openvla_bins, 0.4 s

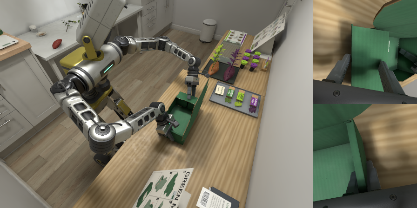R 87 178 851, 40 75 52, -48 66 -58, 9. L 212 -44 968, -5 99 14, -55 9 -83, 57. Base. Camera 1552, 1 -66 -75

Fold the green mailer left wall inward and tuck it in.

128 128 128 128 128 128 0 118 140 110 149 147 91 131 128 128 128
